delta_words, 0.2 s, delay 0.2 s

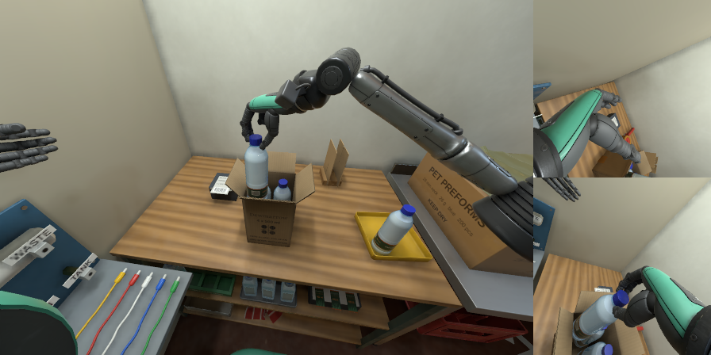R -25 202 391, -23 96 16, -75 -28 59, 24, tips 15 27 124, 24 66 125, 6 65 125, -10 43 56, -22 42 51. L -429 140 302, 76 7 64, 60 -43 -67, 96, tips 15 12 123, 21 -106 124, 4 -106 125, -13 -107 122, -28 -104 102. Base. Head 8 38. Camera 603, 0 63 78, 100 0 0

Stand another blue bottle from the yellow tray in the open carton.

R right 1 down 83 away 1 tipnear 1 tipleft 1 close 15t503530488i498486496m500487495r500499500l500500500 L near 1 B500500500
